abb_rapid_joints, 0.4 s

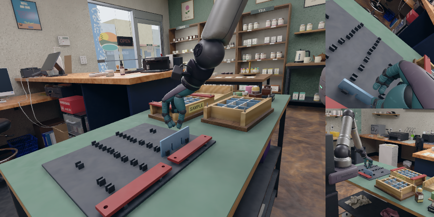R joints -39 41 -13 116 59 -14 -26, 499 185 93, 0 0 -100, 100 -5 0, 13, tips 15 33 124, 23 61 125, 7 61 125, -10 40 66, -22 39 59. Torso joints 758. Base. Camera 178 621 291, 62 -74 -26, -78 -63 -8
MoveAbsJ [-39.3,40.9,-12.8,115.9,58.5,-13.9,-26.0], vmax, fine, tool0;
g_MoveTo 13.0;
Set_thumb [14.5,32.7,124.2];
Set_index [23.2,60.8,125.3];
Set_middle [6.8,60.6,125.3];
Set_ring [-9.9,40.3,65.7];
Set_little [-21.7,38.6,59.5];
Set_torso [757.8];
Set_base [0.0,0.0,0.0];

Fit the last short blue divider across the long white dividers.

MoveAbsJ [-33.3,46.9,-5.7,114.5,50.3,-20.0,-19.2], vmax, fine, tool0;
Set_thumb [14.6,33.0,124.2];
Set_index [23.2,60.7,125.3];
Set_middle [6.8,59.9,125.2];
Set_ring [-10.0,40.4,65.8];
Set_little [-21.5,38.6,59.5];
Set_base [0.1,0.0,0.0];
